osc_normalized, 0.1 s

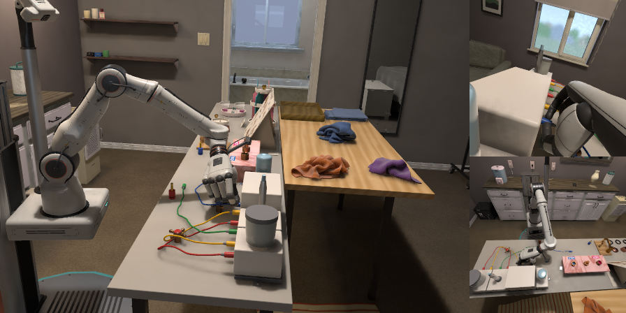R 682 -170 46, 30 -33 -89, -26 -93 25, 0, tips 24 49 155, 26 77 157, 9 64 89, -14 62 79, -31 60 72. Base. Camera 547 -1403 672, 9 94 -34, 100 -8 4

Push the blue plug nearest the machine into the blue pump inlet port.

[0.011, -0.009, -0.001, -0.002, -0.005, -0.019, 1.00, -0.003, 0.012, -0.006, 0.000, -0.013, -0.007, 0.000, 0.000, 0.000, 0.000, 0.000, 0.000, 0.000, 0.000, 0.000, 0.000, 0.000, 0.000]
